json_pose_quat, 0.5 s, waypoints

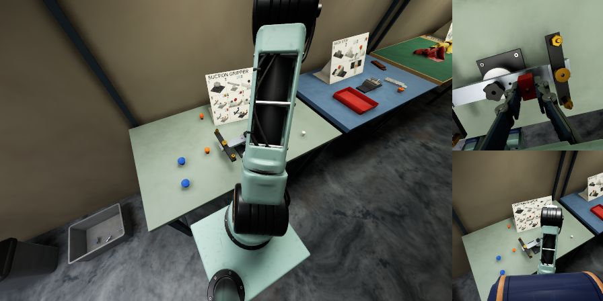R 408 -311 134, 0 0 -100, 0 -100 0, 25. Base. Head -27 55. Camera -16 102 719, 51 -26 -82, -46 -89 0
{"arm": {"position": [0.408, -0.311, 0.134], "rotation": [0.002, -1.000, 0.002, 0.000], "gripper": 0.025}, "base": [0.000, 0.000, 0.000], "head": [-0.474, 0.960]}

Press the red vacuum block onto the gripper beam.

{"arm": {"position": [0.408, -0.313, 0.132], "rotation": [0.000, -1.000, -0.002, -0.001], "gripper": 0.000}, "head": [-0.473, 0.960]}
